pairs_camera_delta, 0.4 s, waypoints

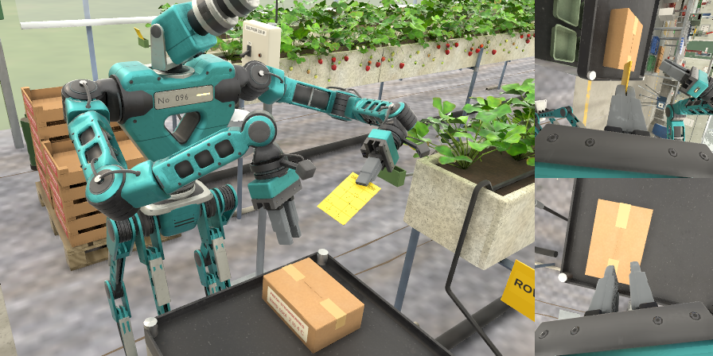R 41 107 858, 26 93 26, -56 36 -75, 20. L 221 9 1043, -52 76 -39, -40 -62 -67, 0. Camera 1517, 5 -88 -46

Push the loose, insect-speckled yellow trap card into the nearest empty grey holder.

R: position x=+0 y=+0 z=+0 | L: position x=+32 y=-75 z=+95 rotation rx=+13.7 ry=+10.2 rz=-18.0 grip=-1
